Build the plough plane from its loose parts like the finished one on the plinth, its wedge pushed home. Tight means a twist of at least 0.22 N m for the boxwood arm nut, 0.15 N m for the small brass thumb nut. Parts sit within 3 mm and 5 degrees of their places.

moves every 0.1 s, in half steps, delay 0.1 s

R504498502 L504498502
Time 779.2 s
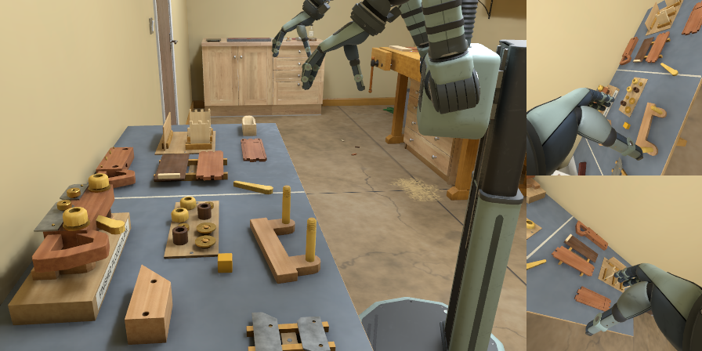C522 R521538579500600500404500528080t513490603i518589604m503590605r489590602e602487609 L533539466500600501596500472081t513510603i518411604m503411605r489410602e588480507

hold
Li501500500r500509501
Lm501500500r500536496
Li502500500m502500500r502554473
Lr502543457
Lr502520463
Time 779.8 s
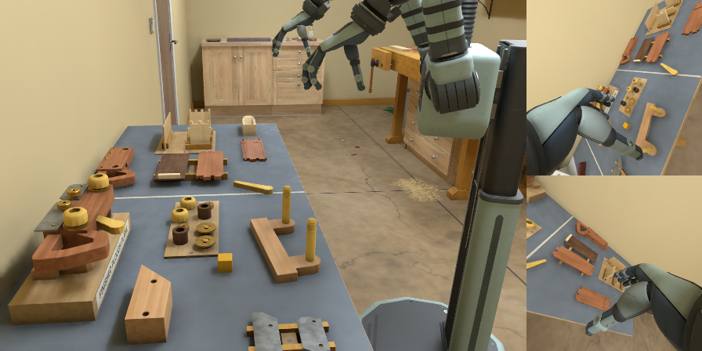C522 R521538579500600500404500528080t513490603i518589604m503590605r489590602e602487609 L533539466500600501596500472081t513510603i519411604m504411605r489435601e588480507

hold
Lr500501494
Lr500500496
Lr500499496 B503500499
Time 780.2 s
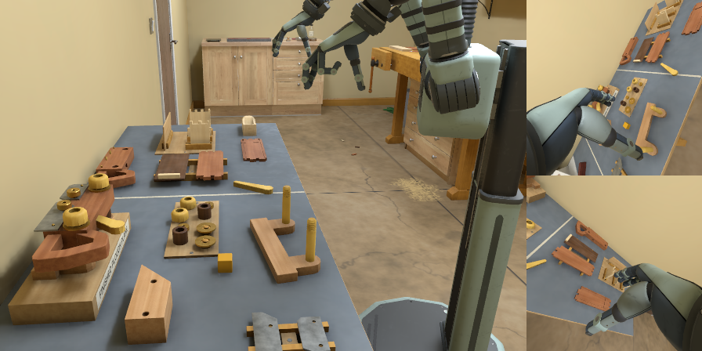C522 R521538579500600500404500528080t513490603i518589604m503590605r489590602e602487609 L533539466500600501596500472081t513511603i520411604m505411605r491467559e588480507

B510501496
B520502492
B530502488
B539502485
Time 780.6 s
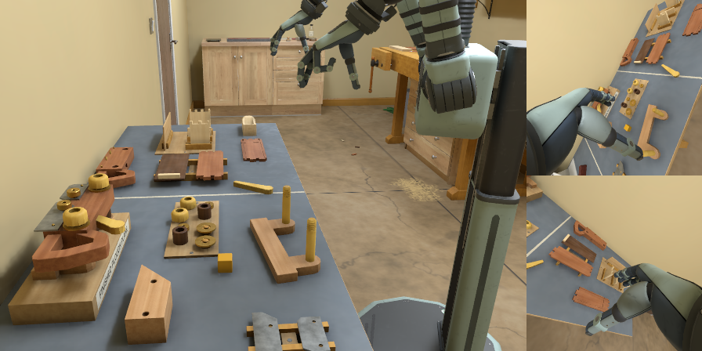C522 R518538581500600500404500529080t513490603i518589604m503590605r489590602e598487610 L529539467500600501596500471081t513511603i520411604m505411605r491466556e583480509

B546503482
B551503480
R502500502 B553503478
B554503478
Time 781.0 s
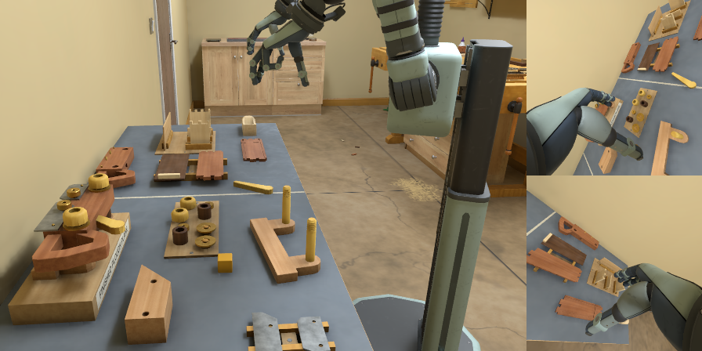C522 R499538592500600500406500534080t513490603i518589604m503590605r489590602e582487617 L504539478500600501594500466081t513511603i520411604m505411605r491466555e562480516

B554503479
B551503480
B546503481
B540502484
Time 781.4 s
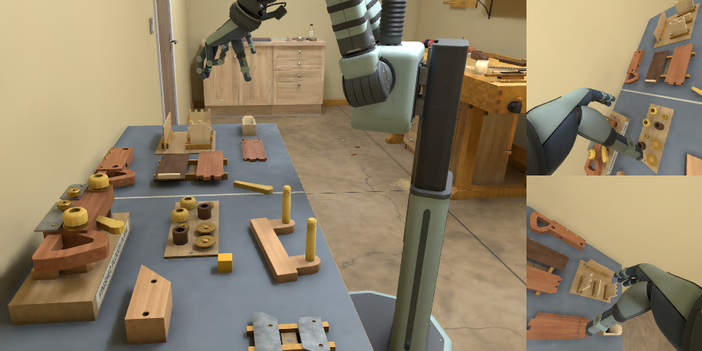C522 R479539607500600500408500540080t513490603i518589604m503590605r489590602e564487626 L476540493501600500592500460081t513511603i520411604m505411605r491466555e537480527

B533502487
B524502491
B513501494
hold
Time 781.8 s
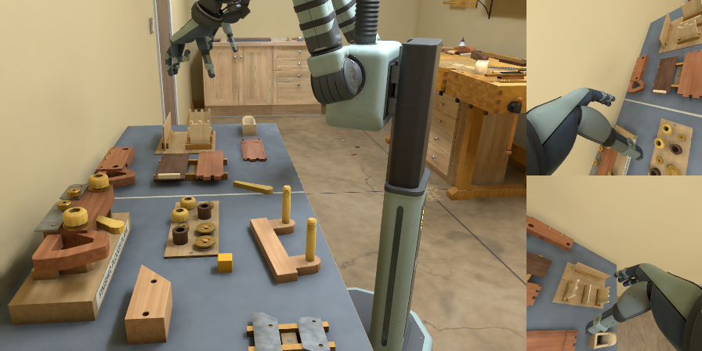C522 R466539617500600500410501544080t513490603i518589604m503590605r489590602e552487632 L459539503501600500590500456081t513511603i520411604m505411605r491466555e521480534

hold
hold
hold
hold
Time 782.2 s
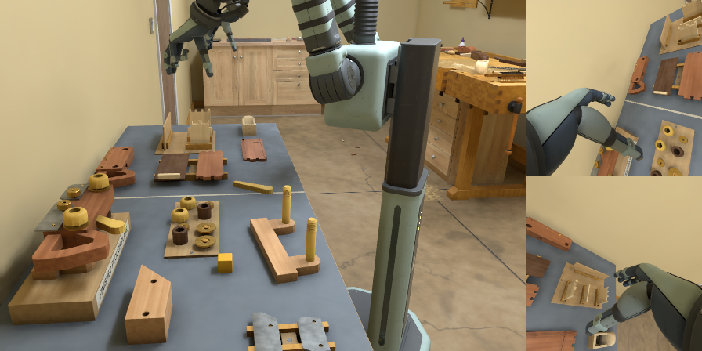C522 R467538617500600500410500544080t513490603i518589604m503590605r489590602e552487633 L460539503500600501590500456081t513511603i520411604m505411605r491466555e520480535

hold
hold
hold
hold
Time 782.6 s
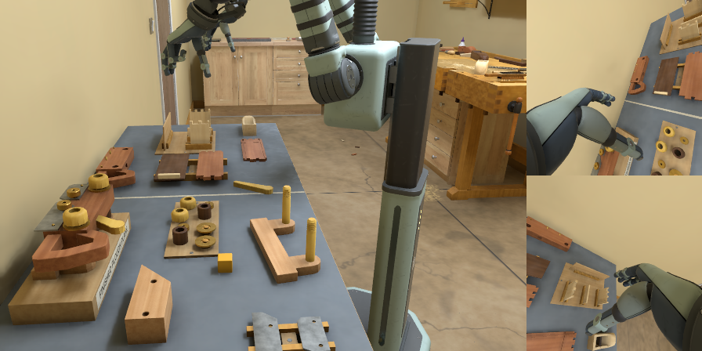C522 R466539618501600500410501544080t513490603i518589604m503590605r489590602e551487633 L458540504501600500590500456081t513511603i520411604m505411605r491466555e520480535

hold
L495506510500498500500t500498501i500502501m500502500e500500504
L485514519500496500500t500494502i500505502m500503501e495502512
L472526532500494500500t500499500i500502500m500501500
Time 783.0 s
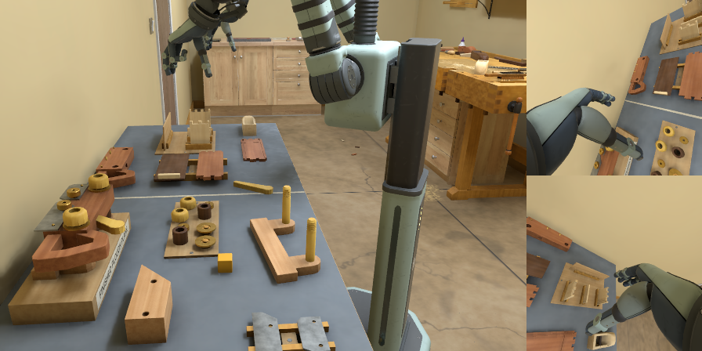C522 R466538617500600500410500544080t513490603i518589604m503590605r489590602e551487633 L458540504500600501590500456081t513510603i520411604m505411605r491466555e520480536

L461536546500490500500t500499500m500501500
L450546557500488502500t500501500
L444550563500486502500
L442554564500486500500i500499500
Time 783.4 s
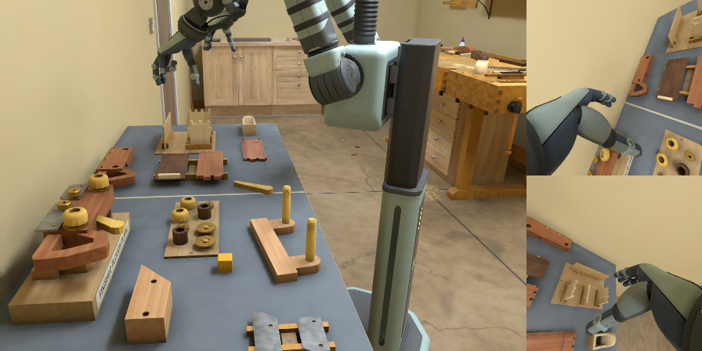C522 R466538618500600500410500544080t513490603i518589604m503590605r489590602e551487633 L450548513500600501593500462081t513508604i520414605m505413605r491466555e515482544

L442554564500486500500
L442554564500486502500
L442552564500486502500
L442552564500486502500
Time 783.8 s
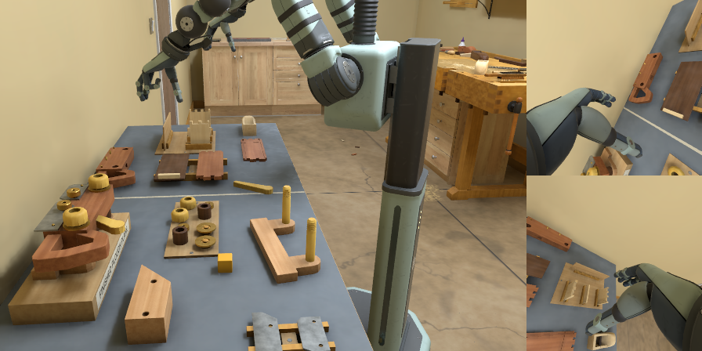C522 R466538618500600500410500544080t513490603i518589604m503590605r489590602e551487633 L437560527501600501596500473081t513508604i520413605m505413605r491466555e507489555

L442554564500486502500
L442554566500486502500
L442554566500486502500
L442552564498486502500
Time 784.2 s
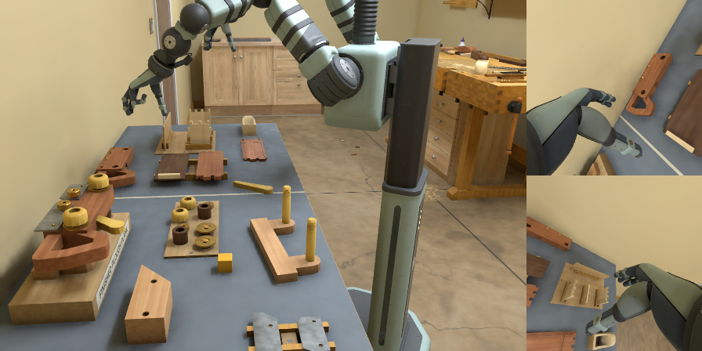C522 R466538618500600500410500544080t513490603i518589604m503590605r489590602e552487633 L424573541500600501599500483081t513508604i520413605m505413605r491466555e500497565

L444552565500486500500
L444554565500486500500
L442554562500486502500
L442554564500486502500
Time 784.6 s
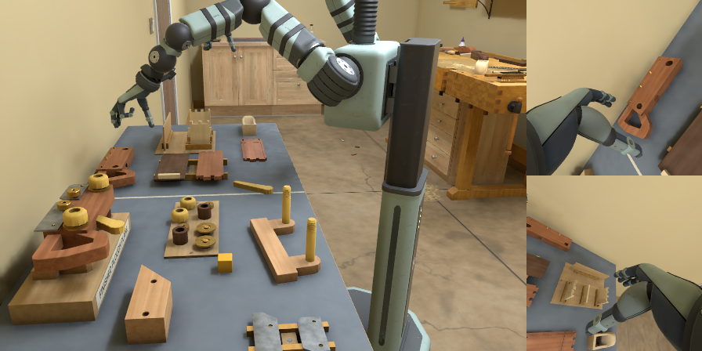C522 R466538618500600500410500544080t513490603i518589604m503590605r489590602e552487633 L411585555501600500600499494081t513508604i520413605m505413605r491466555e494508572

L444552565500486502500
L448552561500488502500
L453548553500488502500
L465540540500490502500
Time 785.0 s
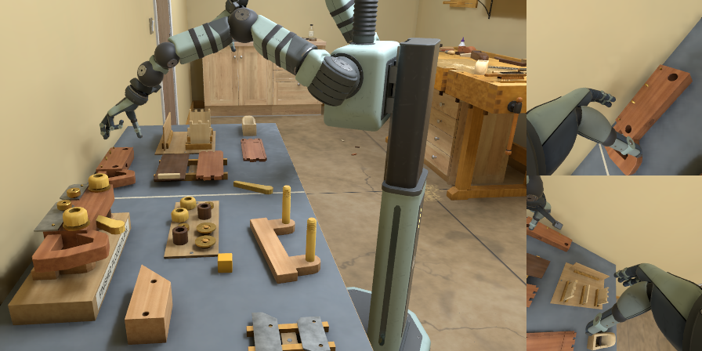C522 R466538618500600500410500544080t513490603i518589604m503590605r489590602e552487633 L398597569500600500600500504081t513508604i520413605m505413605r491466555e487521574

L478530527
L491520513500498500500
L500510504
hold
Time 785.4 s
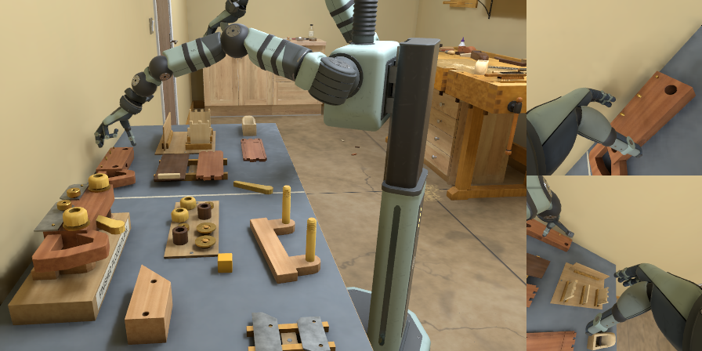C522 R466538618500600500410500544080t513490603i518589604m503590605r489590602e552487633 L392604575500600500600500509081t513508604i520413605m505413605r491466555e483529573

hold
hold
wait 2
L506496502
hold
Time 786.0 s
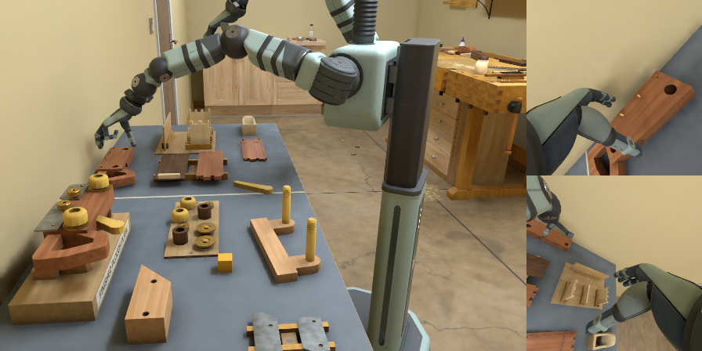C522 R466538618500600500410500544080t513490603i518589604m503590605r489590602e552487633 L392605575500600500600500509081t513508604i520413605m505413605r491466555e483530573

hold
hold
L500504498t500501500
L498514498498502502500t500502500i500499500m500498500
L494526496
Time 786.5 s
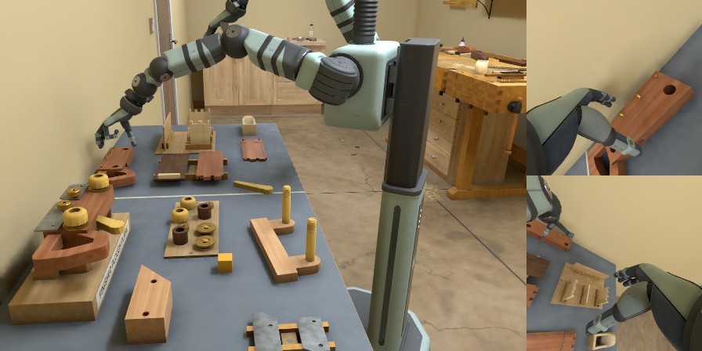C522 R466538618500600500410500544080t513490603i518589604m503590605r489590602e552487633 L392605575500600500600500509081t513508604i520413605m505413605r491466555e483530573

L492534496i500499500
L494536496
L498532498
L500530500
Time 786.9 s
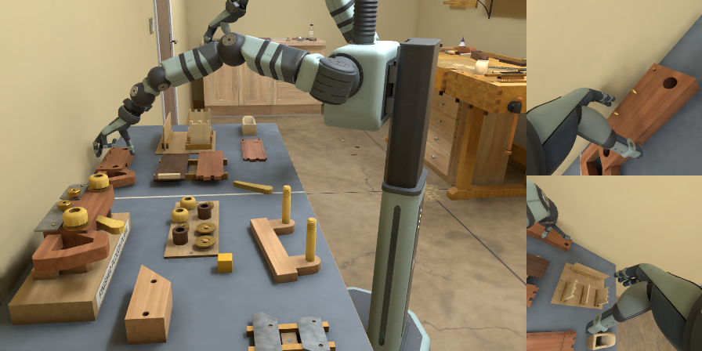C522 R466538618500600500410500544080t513490603i518589604m503590605r489590602e552487633 L390612574500600499600500508081t513510603i520411604m505411605r491466555e481535572

L502526502t500494501i500502500m500501499
L504520500t500491501i500505501m500505500
L504512500500500500500t500492501i500507501m500508500
L504506500t500494500i500509500m500510500
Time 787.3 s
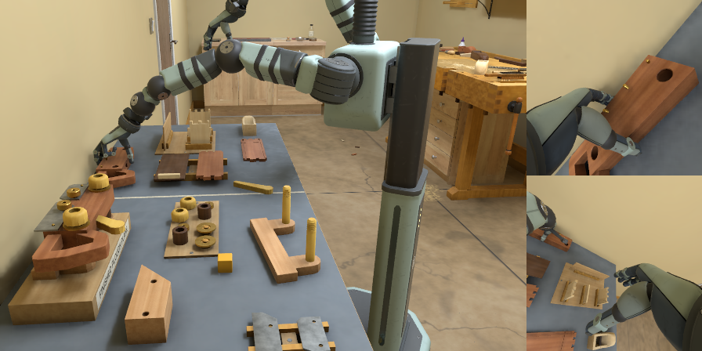C522 R466538618500600500410500544080t513490603i518589604m503590605r489590602e552487633 L390618574500600499600500508079t513505604i520414605m505413605r491466555e480539571

Lt500495500i500501500m500510500
L504500500500498500500t500498500i500500501m500501500
Lt500488501i500504501m500504500r500500499
Lt500478500i499512501m500509500r500500497
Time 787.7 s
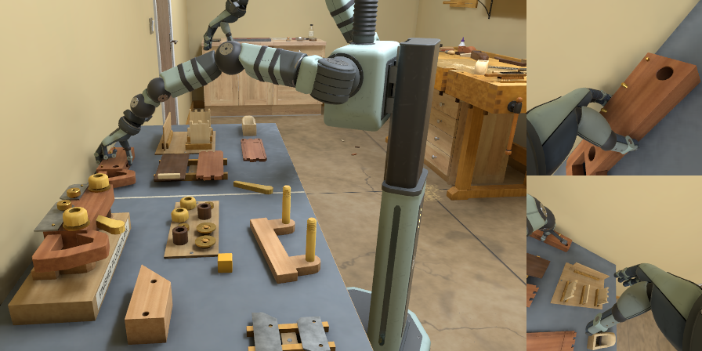C522 R466538617500600500410500544080t513490603i518589604m503590605r489590602e552487633 L390619574500600500600500509070t513501604i520417605m505420605r491466555e479540571

Lt501471498i499515501m500513499
hold
Lt502471498i499514501m500514499r500500498
L504496500t502466496i499516501m499517499r500500498
L504488500t503456491i499522500m499522497r500500498
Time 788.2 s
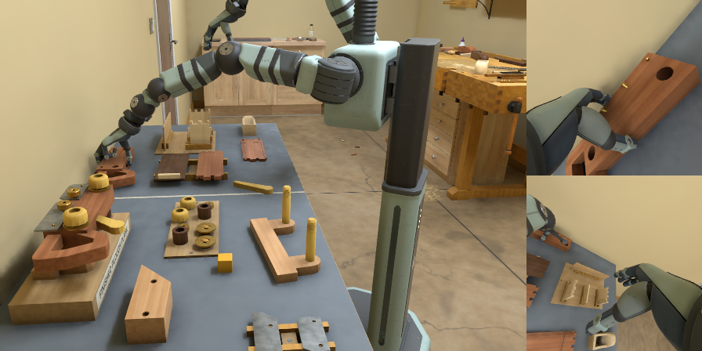C522 R466538618500600500410500544080t513490603i518589604m503590605r489590602e552487633 L390619574500600500600500509067t513499604i520420605m505420605r491466552e479540571

L504476500t503455490i499523500r500500498
L504454500m500523497r500499498
L512438499500502502500r500499498e511466509
L528430494500506502500r500499498e523454519
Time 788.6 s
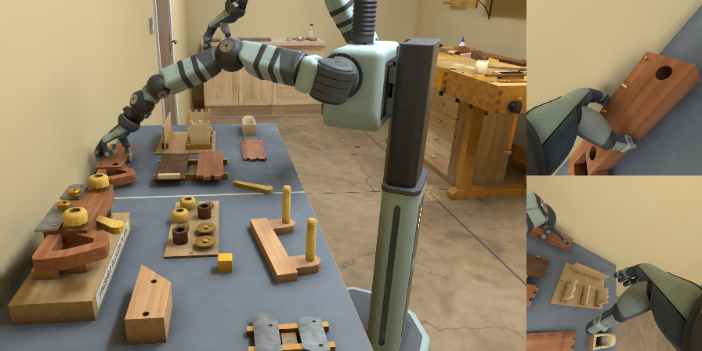C522 R466539617500600500410501544080t513490603i518589604m503590605r489590602e552487633 L390615574500600500600500509066t513498605i520420605m505420605r491466550e480537571

L545434491500510500500e527446520
L563444484500516500500
L580452477500520500500r500499499e541432517
L588458473500522500500t503458492i498522500m499522497e542422499
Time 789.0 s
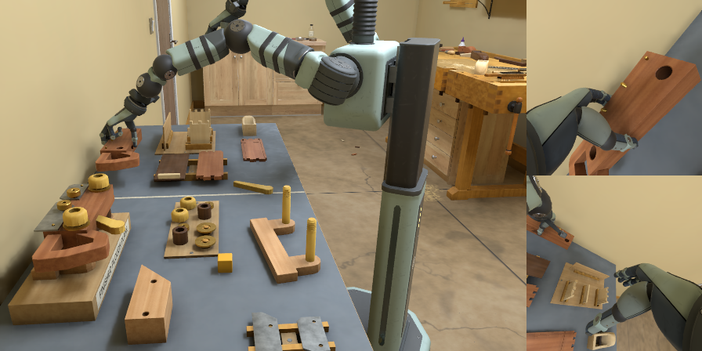C522 R466538618500600500410500544080t513490603i518589604m503590605r489590602e552487633 L398603572499600500600501501066t513498604i520420605m506420605r491465548e487524576

L590458476500524500500t503460492i498520500m499521497e539416478
L592460476498524498500t503459492i498521500e540414462
L592460476498524498500t503458491i499522500m499522497e541422458
L592462476500524498500t503459492i499521500m499521497e542436465
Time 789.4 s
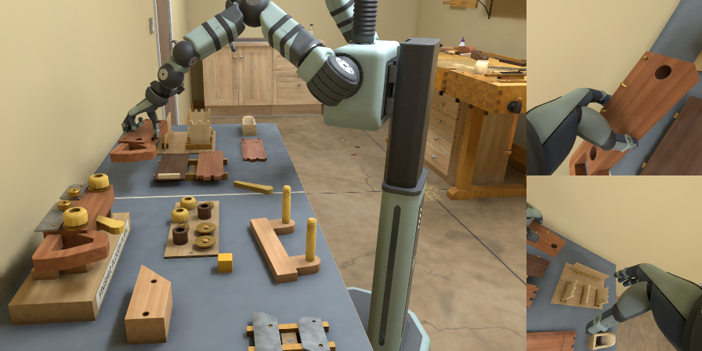C522 R466538617500600500410500544080t513490603i518589604m503590605r489590602e552487633 L417594566499600500599501484066t513498605i520420605m505420605r491464547e497506573

L590462476500522500500e545440459
L583464479500522500500t503462494i499519501m500520498e543446459
L575466483500520498500t502464495m500519498
L555474487500514498500t502465495i499518501m500518498
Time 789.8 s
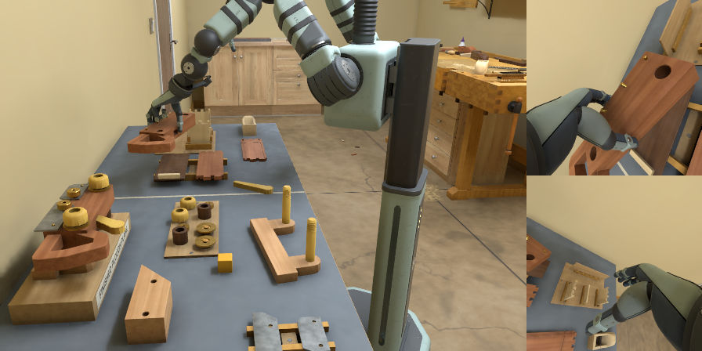C522 R466538617500600500410500544080t513490603i518589604m503590605r489590602e552487633 L435587560499600500594501467066t514498605i520420605m505420605r491464547e507492565

L535484492500508500500t502459492i499521500m499521497
L516492497498504500500t502457491i499523500m499522497
hold
Lt502460492i499521500m500521497
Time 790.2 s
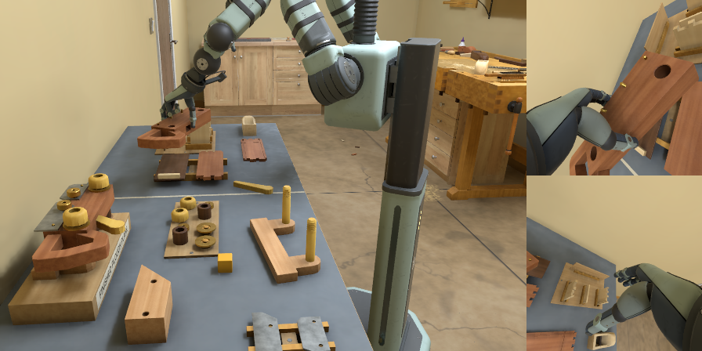C522 R466538617500600500410500544080t513490603i518589604m503590605r489590602e551487633 L443583558499600500592501460066t514498605i520420605m505420605r491464547e512488562

Lt501462493i499520500m500520497
Lt501464495i499519501m500519498
L504496500500500500500t501465495i499518501m499518498 B498504504
Lt501466495i499517501m499517498 B495511511
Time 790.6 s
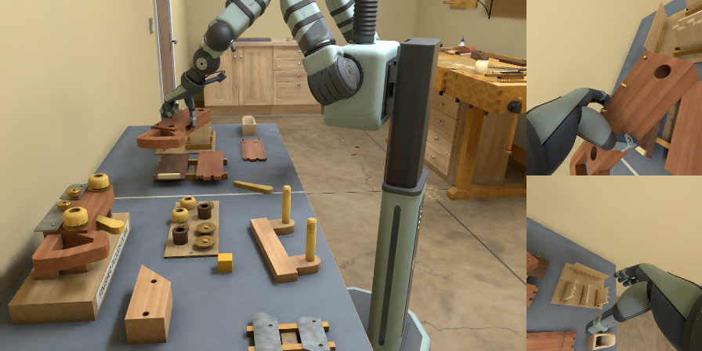C522 R466538617500600500410500544080t513490603i518589604m503590605r489590602e551487633 L443583558500600499592500460066t513498604i520420605m505420605r491464547e512488562

B490520519
B486528526
Lm500517498 B482535533
B479541539
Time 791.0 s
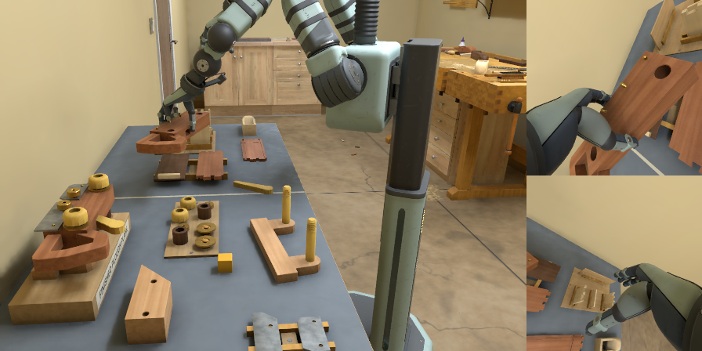C522 R464539604500600499408501539080t513490603i518589604m503590605r489590602e549487623 L445583544500600499594500465066t514498604i519420605m505420605r491464547e513488550

B476547545
Lt500467496i500517501 B473551550
B471555554
B469558557
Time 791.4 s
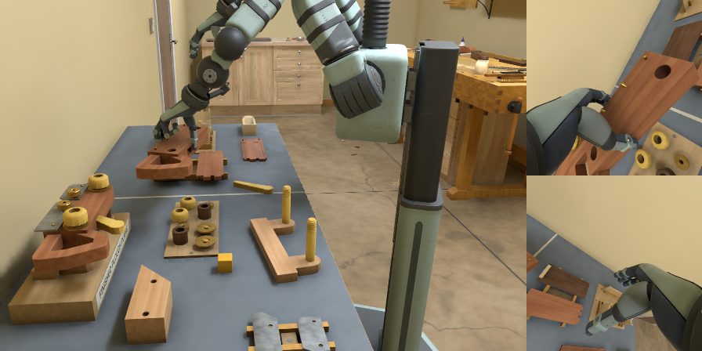C522 R463538565500600500404500527080t513490603i518589604m503590605r489590602e544487595 L451583503500600499597500477066t513498604i520420605m505420605r491464547e519488518

Lt501463494i499519501m499519498 B468560559
Lt502459492i499521500m499521497 B467561560
Lt503457492i499522500m499522497 B467561560
B467560558
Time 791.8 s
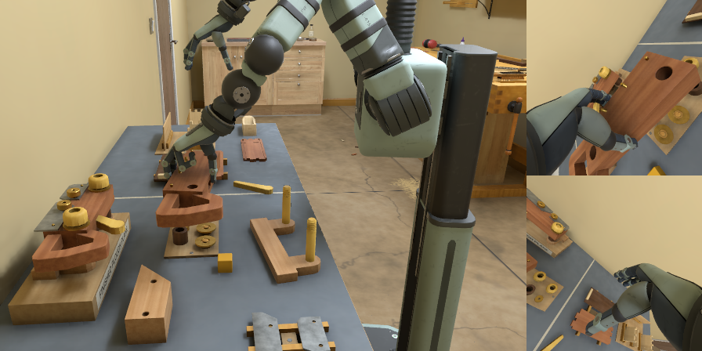C522 R469538514500600500400500510080t513490603i518589604m503590605r489590602e544487559 L469584451500600500600500495066t512498604i520420605m505420605r491464547e532488479

Lt503458492 B469557556
B471554553
B474550549
B476546544
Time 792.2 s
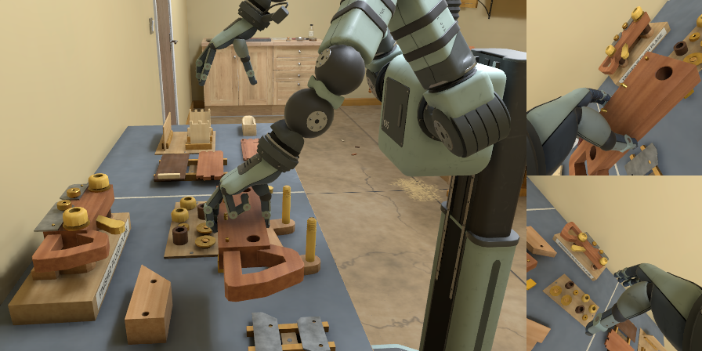C522 R484538467500600500400500493080t513490603i518589604m503590605r489590602e550487525 L494584405500600500599500512066t512498604i520420605m505420605r491464547e552488443

B480539539
B483533532
B487526525
B491518517
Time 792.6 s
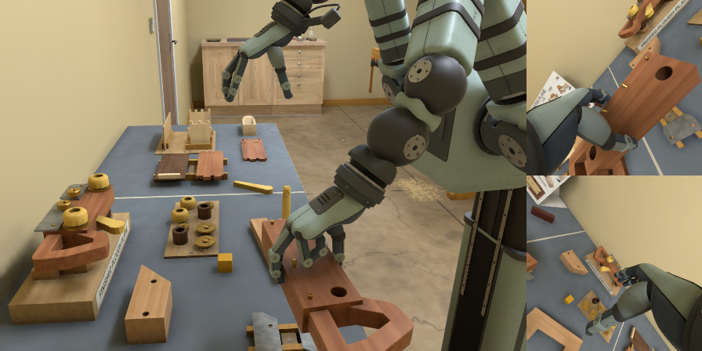C522 R499538436500600500402500481080t513490603i518589604m503590605r489590602e557487501 L517584375500600500597500524066t512499604i520420605m505420605r491464547e569488421

B496509509
hold
hold
Lt504458492i498521500m499521497
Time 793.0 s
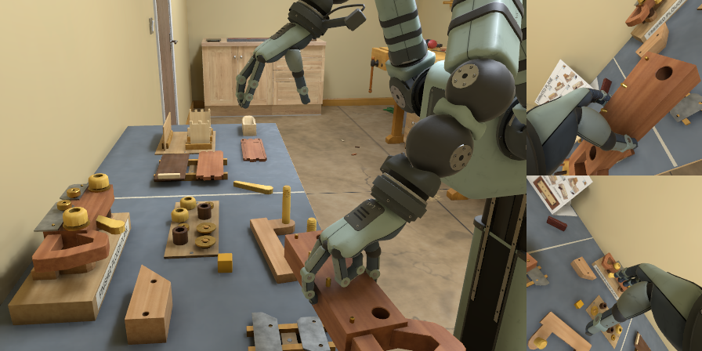C522 R504538428500600500403500477080t513490603i518589604m503590605r489590602e559487495 L523584368500600500596500527066t512499604i520420605m505420605r491464547e574488415

hold
hold
hold
hold
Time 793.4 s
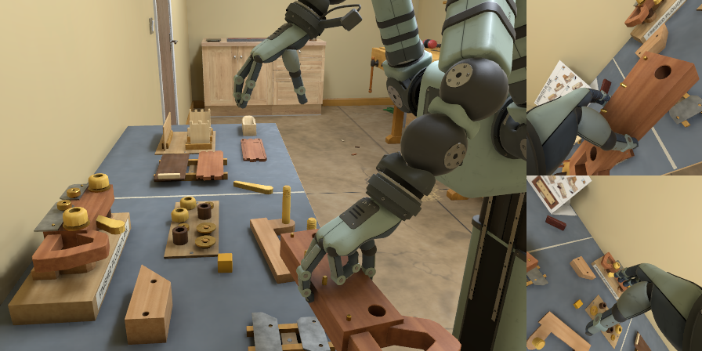C522 R503538429500600500403500477080t513490603i518589604m503590605r489590602e560487494 L523584368500600500596500527066t513499604i519420605m505420605r491464547e574488415

hold
hold
Rr500499500
Ri501500500r500485501
